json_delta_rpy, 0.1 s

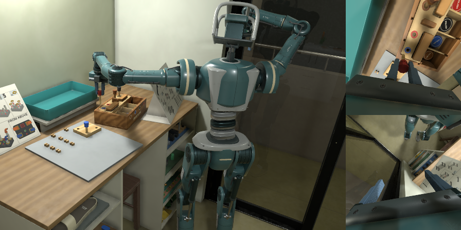R 329 -172 472, 0 1 -100, -34 94 0, 110. L 332 642 187, -1 1 -100, -31 -95 -1, 24. Base. Camera -1376 524 869, 89 -17 -43, -15 -99 7

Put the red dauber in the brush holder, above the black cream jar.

{"left": {"position": {"x": 15.6, "y": -11.3, "z": -2.6}, "rotation": {"roll": 0.0, "pitch": -0.2, "yaw": 0.6}, "grip": 0.00}}
